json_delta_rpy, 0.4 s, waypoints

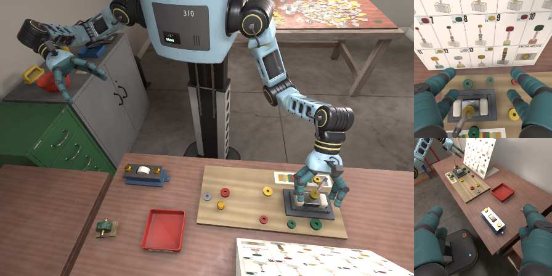R 389 -236 383, 24 80 -55, 92 -37 -12, 112, tips 19 -66 131, 19 66 131, -19 66 131, -19 -66 131. L 450 520 200, 57 10 -81, 17 -98 0, 77, tips 19 47 131, 19 -47 131, -19 -47 131, -19 46 131. Base. Camera 784 346 775, -59 -26 -76, -34 94 -6

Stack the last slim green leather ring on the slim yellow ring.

{"right": {"position": {"x": -0.2, "y": 0.0, "z": 0.1}}, "left": {"position": {"x": 40.1, "y": -22.1, "z": -127.2}, "rotation": {"roll": -0.2, "pitch": 1.0, "yaw": -2.4}, "grip": 0.70, "thumb": {"thumb_x": 0.0, "thumb_y": 0.2, "thumb_z": -0.3}, "index": {"index_x": 0.0, "index_y": -0.4, "index_z": -0.4}, "middle": {"middle_x": 0.0, "middle_y": -0.4, "middle_z": 0.0}, "ring": {"ring_x": 0.0, "ring_y": 0.4, "ring_z": 0.0}}, "base": {"forward": 0.0, "left": 0.1, "turn_left": 0.0}}
